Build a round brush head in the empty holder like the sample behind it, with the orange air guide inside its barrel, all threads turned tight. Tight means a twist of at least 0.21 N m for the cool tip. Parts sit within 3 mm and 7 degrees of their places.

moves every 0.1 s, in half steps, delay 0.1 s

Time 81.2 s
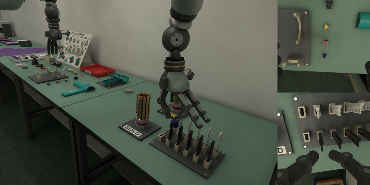C522 R533566379507600494571491430014t500483645i523603629m500515646r477602629e524449324 L381550529501600500571499430126t500576645i523426647m500426647r477426647e332422515

R499530498e501528510
R499524498t500505500e501522510
R499514498t500505500m500496500e502508506
Rt500505500m500496500e501502504
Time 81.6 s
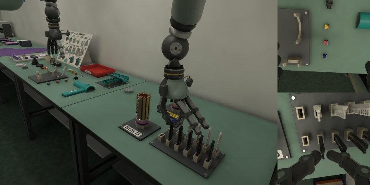C522 R533571378507600493571491431004t500489645i523603629m500511646r477602629e524453325 L381550529500600500571499430126t500576645i523426647m500426647r477426647e332422515

Rt500505500m500496500
Rt500505500m500495500
R498494499t500502499m500497499
R498474499t500504497i500497502m500492496r500496503
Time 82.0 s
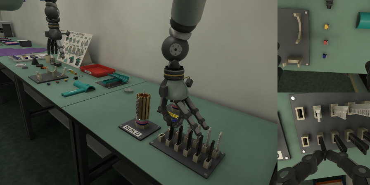C522 R533571379507600494571491431000t500491646i523603629m500510647r477602629e524453325 L381550529501600500571499430126t500576645i523426647m500426647r477426647e332422515

R499448498t500505497i500493506m500490495r500494505
R498418501500508500500t500507497m500489495r500494505
R495400504498518501500i500494505m500490496r500494505
R480388516498526501500i500494505r500494505
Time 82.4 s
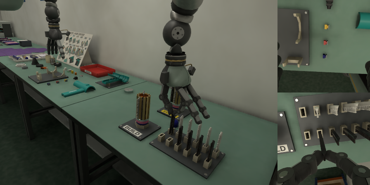C522 R532552379506600493565491425000t500492645i523596635m500508646r477595635e522448320 L381550529500600500571499430126t500576645i523426647m500426647r477426647e332422515

R460386534498532501500i500494505r500493505e507462517
R431410559498534501500i500493505r500493504e520446557
R410444577498532501500i500496503r500493504e528444592
R404474581498528501500r500493504e525454611
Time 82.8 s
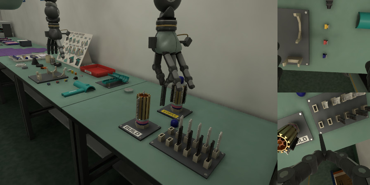C522 R520536390505600492548490413000t500492645i523589640m500508646r477588640e525439329 L381550529500600500571499430126t500576645i523426647m500426647r477426647e332422515

R407492576498524501500r500493504e518458617
R426498556499518502500r500493504e509472597
R450498537501512502500
R473500516502508501500
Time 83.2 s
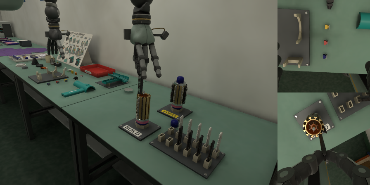C522 R504535403503599490535490407000t500492645i523589640m500508646r477581644e527433350 L381550530501600499571499430126t500576645i523426647m500426647r477426647e332422515

hold
hold
hold
hold
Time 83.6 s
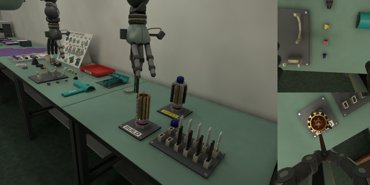C522 R503536404503600491534491406000t500492645i523589640m500508646r477580645e527433350 L381550529501600500571499430126t500576645i523426647m500426647r477426647e332422515

hold
R501506502498498499500
R501514502
R499518502
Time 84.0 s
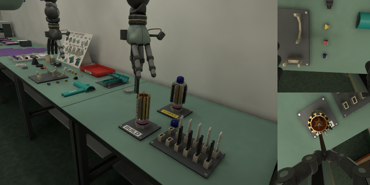C522 R503538405503599490535489407000t500492645i523589640m500508646r477580645e527434352 L381550530501600499571499430126t500576645i523426647m500426647r477426647e332422515

R500520500
R499528498
R499540496
R499550496
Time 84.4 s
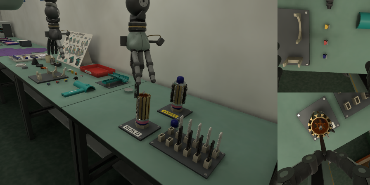C522 R503544405503599490535489407000t500492645i523589640m500508646r477580645e528437354 L381550530501600500571499430126t500576645i523426647m500426647r477426647e332422515

R499556498499500498500
R499552498
R499540498
R499522498
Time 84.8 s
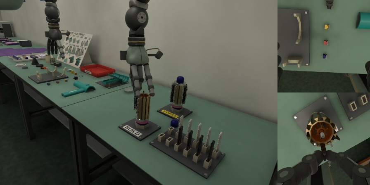C522 R503554405504599489535488407000t500492645i523589640m500508646r477580645e528444358 L381550530501600499571499430126t500576645i523426647m500426647r477426647e332422515

hold
hold
hold
R499502498t500505498m500492497r500499500
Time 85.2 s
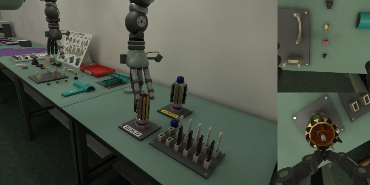C522 R503556405504599489535489407000t500492645i523589640m500508646r477580645e528444358 L381550530501600500571499430126t500576645i523426647m500426647r477426647e332422515

R499504498t500502499m500497499
Rt500499500m500501500r500501500
Rr500501500
Rt500499500m500501500
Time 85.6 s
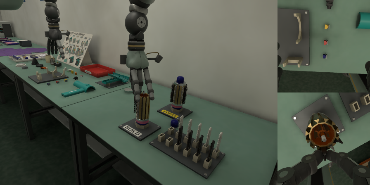C522 R503556405504599489535489407002t500490645i523589640m500510647r477580645e528445358 L381550530501600499571499430126t500576645i523426647m500426647r477426647e332422515

Rt500499500
Rt500497500m500503500
R499492498t500493500i500504497m500505500r500507496e499492504
R501474498500498500500i500509493r500512493e499480498
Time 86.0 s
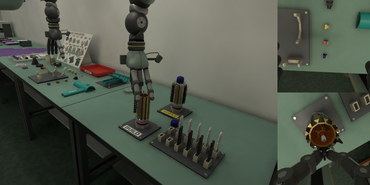C522 R503556405504599489535489407007t500488645i523589640m500512647r477581644e528444358 L381550530501600500571499430126t500576645i523426647m500426647r477426647e332422515

R512460492501494502500m500503500r500517489e499474482
R546464479502488501500i500507495m500501500r500515489
R580480465502480499500r500511492
R604494456500476500500i500509493r500507494
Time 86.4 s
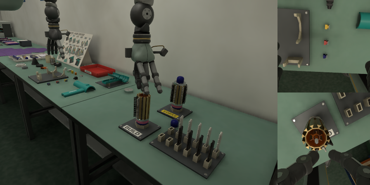C522 R513549401505599491543489410014t500483645i523596635m500515647r477598633e528440348 L381550530501600499571499430126t500576645i523426647m500426647r477426647e332422515

R612502454501474502500
R614510454502474501500i500504496r500502498e492514436
R605524458502472499500i500503497e494528456
R578550466502472499500i500503497e498538478
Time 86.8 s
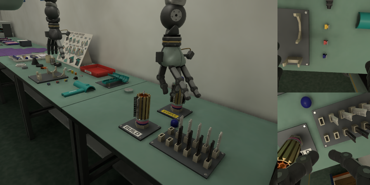C522 R539553391505600492562491422014t500483645i523599632m500515647r477602630e526442335 L381550529501600500571499430126t500576645i523426647m500426647r477426647e332422515

R552566477500474500500e501542502
R524560489499480498500e502530514
R505542496501488498500e504518513
R498518499
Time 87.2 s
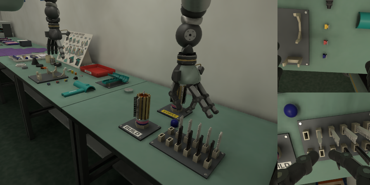C522 R544565389506600493571491430014t500483645i523600632m500515647r477602629e527449335 L381550530500600500571499430126t500576645i523426647m500426647r477426647e331422515

Ri500504496
hold
hold
R500514500t500503500i500503497m500497500e502514508 Le507500502
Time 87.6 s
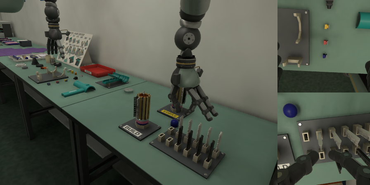C522 R544565389507600493571491430014t500483645i523600632m500515647r477602629e527449335 L381550529501600500571499430126t500576645i523426647m500426647r477426647e331423514

R499526502500498500500t500506500m500495500e501528510
R496530501m500495500
R498524501t500506500i500503497m500494500
R499514498t500506500m500494500
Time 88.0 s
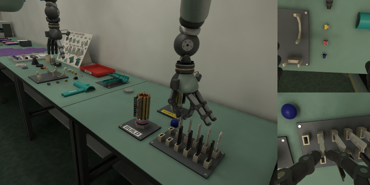C522 R544571390506600493571491431003t500489645i523599632m500509647r477602629e527453337 L381550530500600500571499430126t500576645i523426647m500426647r477426647e331422515

Rt500506500m500494500
Rt500502499m500497498
Rt500504497i500502499m500492495r500497503
R498496499t500505496i500497502m500489494r500494505
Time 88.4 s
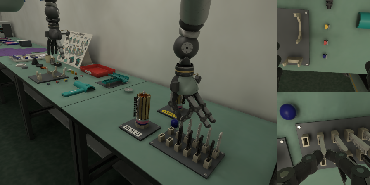C522 R544571389507600493571491431000t500491645i523599632m500508646r477601630e527454337 L381550529501600500571499430126t500576645i523426647m500426647r477426647e331422515

R498476499i500494504m500490495
R500450500500502500500t500507497i500494505m500490496r500494505
R500426500500514500500i500493505r500494505
R494406502500528500500i500493504r500493505
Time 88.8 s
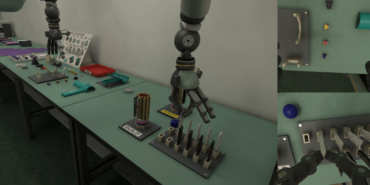C522 R544559390506600493566491426000t500491644i523592638m500508646r477594636e526450334 L381550529500600500571499430126t500576645i523426647m500426647r477426647e331422515

R479392506500542500500t500506498i500493504r500493505
R461386517500552500500i500493504e498456499
R436402530498556501500i500493504r500495503e503448524
R410422542498556501500e504442545
